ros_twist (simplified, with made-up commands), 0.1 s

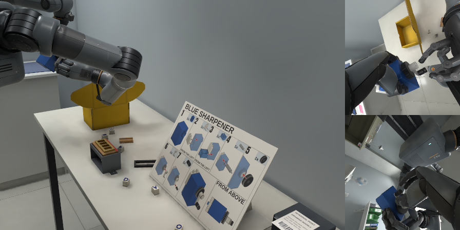R 403 11 319, 10 98 16, -95 4 32, 34, tips 17 22 124, 26 73 125, 6 73 125, -13 41 62. L 430 81 353, -62 20 -76, -78 -5 62, 50, tips 9 -15 123, 27 -81 125, 6 -84 125, -16 -86 121. Base. Camera -532 -1047 661, 81 46 -37, 50 -86 3

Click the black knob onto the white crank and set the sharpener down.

right_twist: {linear: {x: -0.018, y: -0.134, z: 0.013}, angular: {x: 0.00, y: 0.00, z: 0.00}}
right_gripper: {position: 0.034}
right_thumb: {thumb_x: 0.000, thumb_y: -0.012, thumb_z: -0.003}
right_index: {index_x: 0.000, index_y: 0.000, index_z: 0.000}
right_middle: {middle_x: 0.000, middle_y: 0.000, middle_z: 0.000}
right_ring: {ring_x: 0.000, ring_y: 0.000, ring_z: 0.000}
left_twist: {linear: {x: 0.002, y: 0.003, z: -0.002}, angular: {x: 0.00, y: 0.00, z: 0.00}}
left_gripper: {position: 0.035}
left_thumb: {thumb_x: -0.017, thumb_y: -0.003, thumb_z: 0.006}
left_index: {index_x: 0.000, index_y: 0.000, index_z: 0.000}
left_middle: {middle_x: 0.000, middle_y: 0.000, middle_z: 0.000}
left_ring: {ring_x: 0.000, ring_y: 0.000, ring_z: 0.000}
cmd_vel: {linear: {x: 0.000, y: 0.000}, angular: {z: 0.00}}
